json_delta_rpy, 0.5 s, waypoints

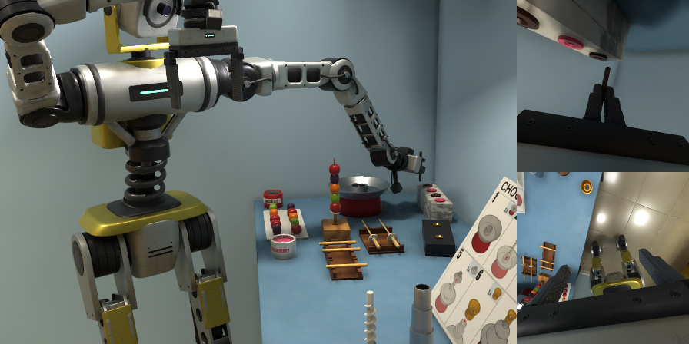R 342 0 458, 0 0 -100, 0 -100 0, 110. L 23 869 118, -19 90 -39, -98 -21 0, 7. Base. Camera 1277 -470 586, -83 50 -25, 53 85 -5

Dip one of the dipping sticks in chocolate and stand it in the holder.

{"left": {"position": {"x": 15.3, "y": 18.7, "z": -10.8}, "rotation": {"roll": 0.2, "pitch": -0.1, "yaw": -0.1}}}
